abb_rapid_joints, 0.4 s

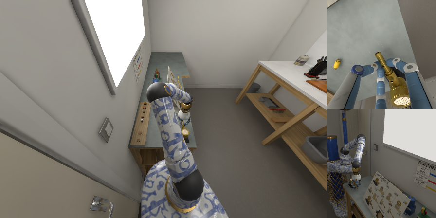R joints -4 50 -50 106 48 53 103, 432 -238 52, -4 4 -100, -99 -12 4, 9, tips 0 -9 147, 19 10 147, -7 2 145. Torso joints 583. Base. Camera 14 117 759, 64 -29 -71, -42 -91 0
MoveAbsJ [-4.2,49.6,-50.5,106.1,48.3,52.7,102.7], vmax, fine, tool0;
g_MoveTo 9.1;
Set_thumb [0.0,-9.0,146.6];
Set_index [18.9,10.4,147.1];
Set_middle [-6.8,1.9,145.3];
Set_torso [582.6];
Set_base [0.0,0.0,0.0];

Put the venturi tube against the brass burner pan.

MoveAbsJ [-4.3,49.5,-50.5,106.1,48.3,52.7,102.7], vmax, fine, tool0;
g_MoveTo 20.7;
Set_thumb [0.0,-17.0,145.6];
Set_index [24.0,13.9,146.3];
Set_middle [-13.8,6.5,145.4];
